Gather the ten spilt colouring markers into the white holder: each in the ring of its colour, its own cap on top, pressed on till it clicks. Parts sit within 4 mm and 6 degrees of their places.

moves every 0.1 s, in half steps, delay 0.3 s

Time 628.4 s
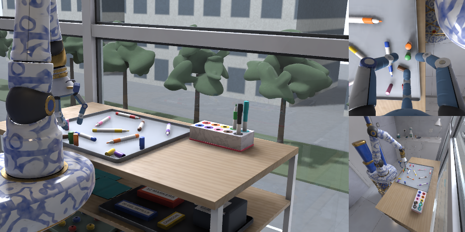C515 R418590575519598497406517472042t500471646i525515646m475515646e417474517

R500532500t500504500i496497500m504498500
R500524500i496498500m503498500
R500514500t500504500i496498500m504498500
Rt500504500i496498500m504498500
Ri496497500m504498500
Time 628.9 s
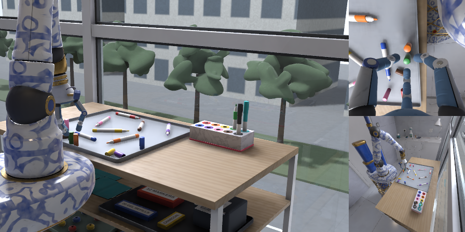C515 R418597575519598496405517472033t500475646i521512646m478513646e418476522

R500500500t500504500i496497500m504498500
Rt500504500i496497500m504498500
Ri496498500m504498500
Rt500504500i496498500m504497500
Rt500502500i498499500m504497500
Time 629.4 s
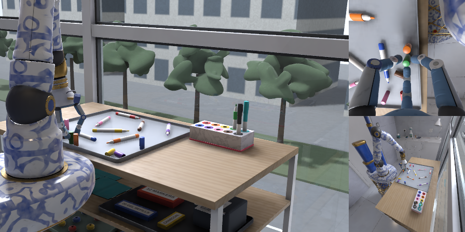C515 R418599575519598496405517472021t500481646i515509647m484510646e418476524

Rt500499500i501500500m504497500
Rm504497500
Rt500504498i495496497m503498498
Rt500508497i490494495m507496495
Rm506497496
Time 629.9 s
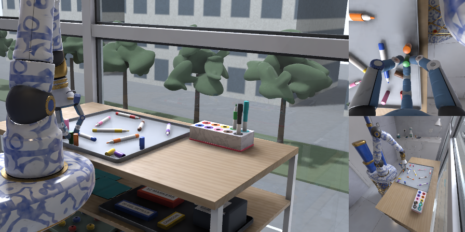C515 R418599575519598496405517472014t500484647i512508647m488507647e418476524

R501498498m507496496
R503488499
R507472500
R525452502
R547434505
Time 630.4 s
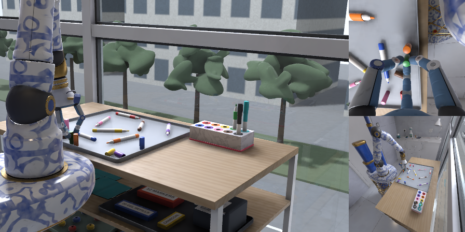C515 R418599575519598496405517472011t500485646i511507646m490506646e418476523

R577428507t500507497i491494495m507496496
R603428508t500508497i489493494m508495495
R620432510t500509496i488492493m510494494
R629440511
R634450511t500509496
